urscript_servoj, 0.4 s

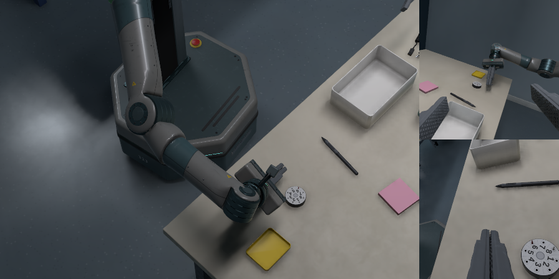R joints 55 44 -32 50 -76 104 -67, 664 -400 50, -6 79 -61, 91 -20 -36, 1. L joints 52 38 -32 94 -61 65 -27, 655 101 267, 8 -98 -19, -91 -14 39, 128. Torso joints 644. Camera 1076 -1206 1640, -33 42 -85, 81 58 -3
servoj([0.9543, 0.7700, -0.5585, 0.8706, -1.3280, 1.8173, -1.1706]) # right
rq_move(253) # right
servoj([0.9069, 0.6674, -0.5646, 1.6393, -1.0627, 1.1398, -0.4780]) # left
rq_move(0) # left
set_torso([0.644])

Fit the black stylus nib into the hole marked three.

servoj([1.0074, 0.7835, -0.5929, 0.8622, -1.3368, 1.8151, -0.7941]) # right
rq_move(248) # right
